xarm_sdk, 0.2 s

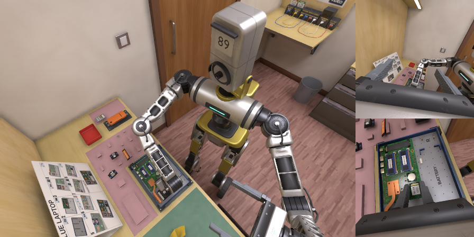R 393 -121 28, -12 -56 -82, -98 21 0, 27. L 453 205 530, 5 -100 -7, -100 -4 -3, 110. Base. Camera 596 182 1020, -46 -38 -80, -61 79 -3
right.set_servo_cartesian([392.7, -121.3, 28.4, -179.8, -35.3, -102.4])
right.set_gripper_position(210)
left.set_servo_cartesian([453.0, 204.6, 530.3, -153.8, -85.5, -113.7])
left.set_gripper_position(850)
base.move(0.0, 0.0, 0.0)

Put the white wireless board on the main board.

right.set_servo_cartesian([393.3, -119.2, 38.2, -180.0, -35.1, -102.3])
